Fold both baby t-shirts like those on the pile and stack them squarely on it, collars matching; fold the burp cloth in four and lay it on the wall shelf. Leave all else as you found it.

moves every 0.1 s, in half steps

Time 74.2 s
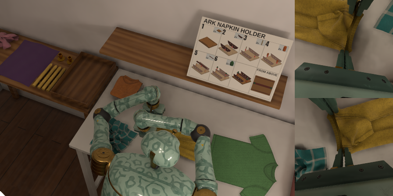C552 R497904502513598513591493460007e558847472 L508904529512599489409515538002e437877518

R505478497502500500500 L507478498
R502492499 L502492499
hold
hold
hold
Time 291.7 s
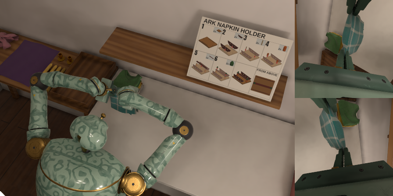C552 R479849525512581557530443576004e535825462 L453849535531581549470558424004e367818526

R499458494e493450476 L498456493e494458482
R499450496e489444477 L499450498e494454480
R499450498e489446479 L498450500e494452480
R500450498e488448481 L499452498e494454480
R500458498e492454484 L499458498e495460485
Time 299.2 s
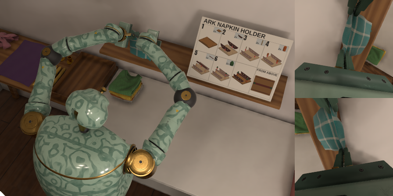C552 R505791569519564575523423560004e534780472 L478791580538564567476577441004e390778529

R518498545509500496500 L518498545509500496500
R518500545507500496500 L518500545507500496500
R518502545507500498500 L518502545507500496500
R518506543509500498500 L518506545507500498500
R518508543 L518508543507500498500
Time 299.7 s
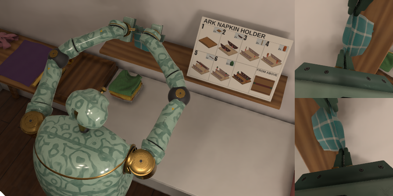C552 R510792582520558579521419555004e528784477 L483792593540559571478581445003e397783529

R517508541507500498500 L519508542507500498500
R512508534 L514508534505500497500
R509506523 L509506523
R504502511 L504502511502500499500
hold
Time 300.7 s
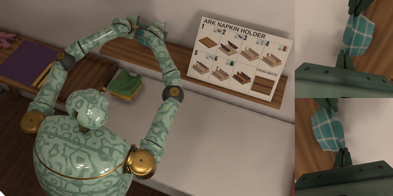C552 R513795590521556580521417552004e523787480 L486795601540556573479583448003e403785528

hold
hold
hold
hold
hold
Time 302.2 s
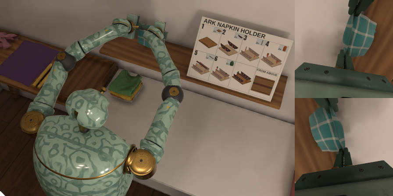C552 R514794591522555581520416551004e522787481 L487795602541555573480584449003e404786528

R507502520509500498500 L508502518507500498500
R510504525511500496500 L510502525510500494500
R512508528511500496500 L512506526512500495500
R509510525512500495500 L509512523512500495500
R506516518509500496500 L506518518511500496500
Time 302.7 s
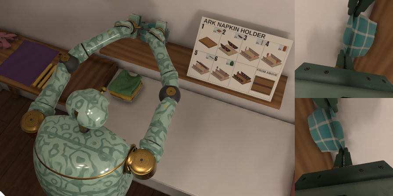C552 R516796598523547585518412544004e519790483 L489797608542548577482588455003e407789528

R505524512507500498500 L504522511509500498500
R503526503 L501526504e491508504
R499526496502500499500 L499528496
R493524486e525506490 L495524486
R491522479498500500500 L491522479498500500500
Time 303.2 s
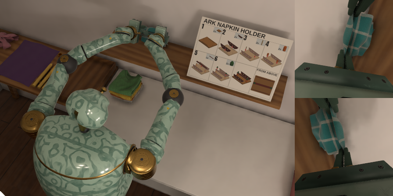C552 R516804598524544587516410541004e523794482 L490804609543544579483590459003e404792530

R491518475498500501500 L490518475
R490518475498500501500 L490518475498500501500
R490518475498500501500 L490518475496500501500
R490518475498500501500 L490518475496500501500
R490518475496500501500 L490518475498500501500
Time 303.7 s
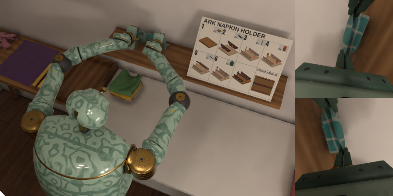C552 R514809592523546586518411543004e530795479 L487809602543546578483588457003e397793532

R491520477496500501500 L489518477498500501500
R494518482 L493516480498500501500
R495512486 L495512486
hold
R499500498 L499500498
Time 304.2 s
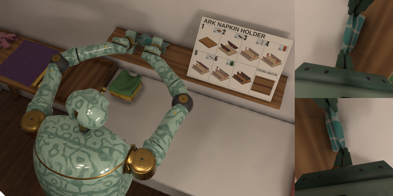C552 R512813587523547585518412544004e533797477 L485813598542548577482588455003e394794533

hold
hold
hold
R500498498
hold
hold
L500496498
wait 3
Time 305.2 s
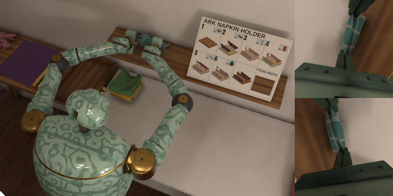C552 R512813587523548585518412544004e533797477 L485813598542548577482588455003e394794533

R497502495498500501500 L497504495498500500500
R496508491 L494510492498500501500
R494514484498500500500 L491514486
R493518480498500500500 L490518481
R491520477498500501500 L491520479498500501500
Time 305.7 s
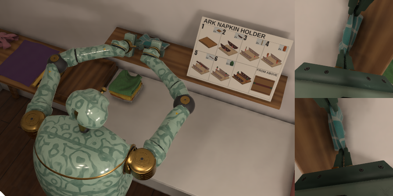C552 R510816584523549584518413546004e535798476 L484817595542549576482587454003e392795534

R493520480 L491520477
R493520480 L493520480
R491520479498500501500 L492522482498500501500
R493522480 L491522479
R493522480496500499500 L491520479498500500500
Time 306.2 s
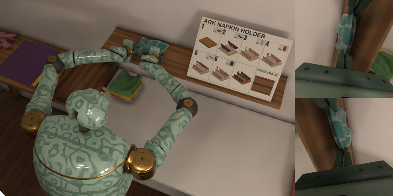C552 R509823579522551583519414547004e538800474 L482823589542551575481586453003e388798534

R492522482496500501500e508500494 L492520482498500501500
R494522484 L492522482498500501500
R495518486 L494518484498500501500
R496514489498500500500 L496512491498500501500
L497506495
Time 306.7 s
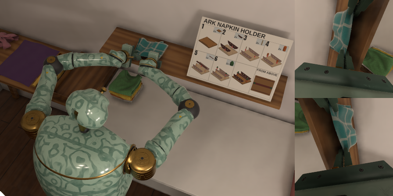C552 R507827575522553582520415549004e540801473 L480827586541553574480585451003e386800535

hold
hold
hold
hold
R502498500493500502508 L502494500496500501514
R501496502486500505516 L501490502489500504516
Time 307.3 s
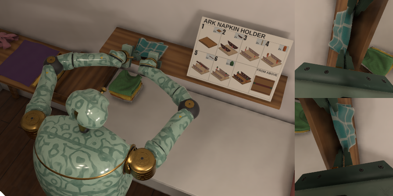C552 R507827575522553582520416550005e540801473 L480828586541554574480584450003e387799535

R501492504479500509500 L503490505480500507500
R501496502474502512509 L503494505475500510508
R501492502472500512500 L501492502472500512500
R499494498471500511509 L500492498471500511509
R498492493475500510500 L500494492473500510500e529478490
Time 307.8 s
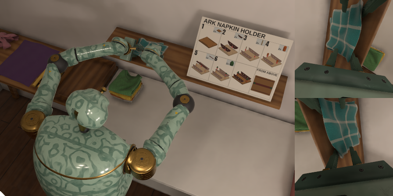C552 R508826576515574566528433569036e533796477 L481826587535573558473568431036e393795533

R494494490479500509510 L496494489477500509510
R495492486484500506500 L493492486484500506500
R494492484489500504510 L492494484490500506510
R492492482 L493492480495500503500
R491490477498500500508 L493490478498500500507
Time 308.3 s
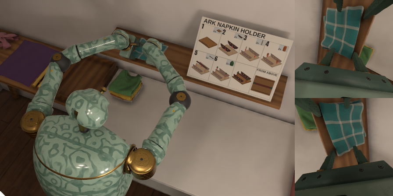C552 R506825573511583555531444577056e531793478 L479824583530582548469556423056e396791532

R491488475 L489488477500500500500
R490484473500500500504 L488486474500500500504
R489478471 L487478468
R487472468 L487472468
R491480479 L491482479500500502500
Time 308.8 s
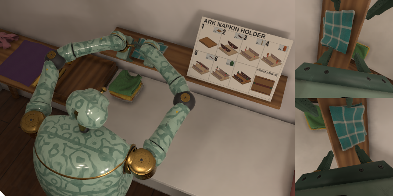C552 R504820566511583555531444577068e534790475 L477820577531582548470556423067e391787532

L498494493
R500500500
hold
R499496496500500500505 L497496495500500500506
R497488487 L493488488
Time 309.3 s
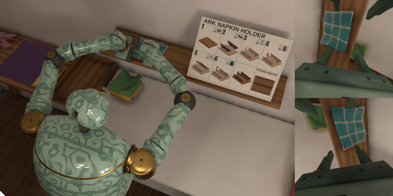C552 R503819564511583555531445577070e535789474 L476818575530583548469556423073e391786532

R495480476500500500516 L487482478500500500512
R493472461498502500500 L477474466500500502500
R490468448496502499510 L469468456499498504510
R490470440 L465470450497498503500
R491476434496500499506e522466466 L461476448497500503506
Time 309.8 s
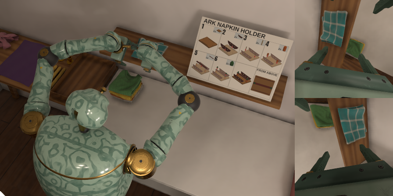C552 R501812555512583554531445578096e539783469 L471812567529583548469555423095e384781531

R493482433 L459484447497500503500
R493486433494502501506 L457488447495498503506
R493492433491502502500 L456490444495498505500
R493494435 L457492449495500505500
R497496444496500501500 L465496459495500503500
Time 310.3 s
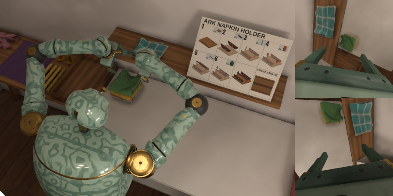C552 R499808535512585551532448579108e545776460 L458808552526585545468552421107e373775528

R498498458496500501500 L474498469
R499498479 L486500482
R499500494
L500500500498500501500
hold
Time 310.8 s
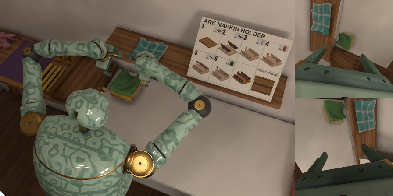C552 R499808530512586549532450580108e547775457 L455808548526586544468550420107e370773527

hold
hold
hold
hold
hold
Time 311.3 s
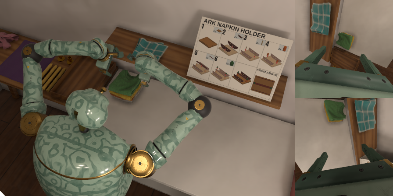C552 R499808530512586549532450580108e547775457 L455808548525586543468550420107e370773527

hold
hold
hold
hold
hold
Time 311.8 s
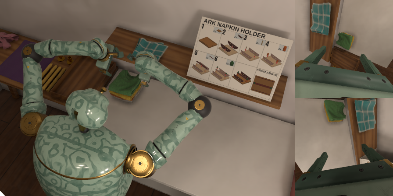C552 R499808530512586549532450580108e547775457 L455808548525586543468550420107e370773527

done
